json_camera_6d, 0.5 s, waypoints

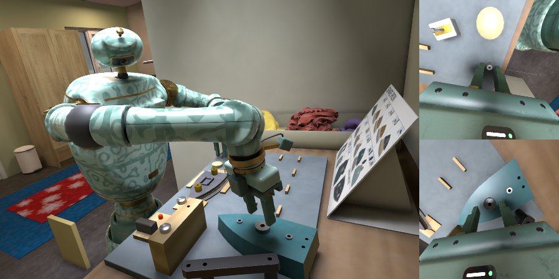R 108 155 513, 27 88 39, 53 20 -82, 44. L 50 61 1033, 13 94 31, -88 -4 48, 22. Base. Camera 1226, -13 -94 -31
{"right": {"position": [0.108, 0.155, 0.513], "rotation": [0.804, -0.429, 0.411, 0.530, 0.205, -0.823], "gripper": 0.044}, "left": {"position": [0.050, 0.061, 1.033], "rotation": [-0.460, 0.335, -0.823, -0.879, -0.036, 0.476], "gripper": 0.022}, "base": [0.000, 0.000, 0.000]}

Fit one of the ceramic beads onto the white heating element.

{"right": {"position": [0.108, 0.155, 0.513], "rotation": [0.804, -0.429, 0.411, 0.530, 0.205, -0.823], "gripper": 0.044}, "left": {"position": [0.051, 0.065, 1.034], "rotation": [-0.460, 0.335, -0.822, -0.878, -0.034, 0.477], "gripper": 0.007}, "base": [0.000, 0.000, 0.000]}
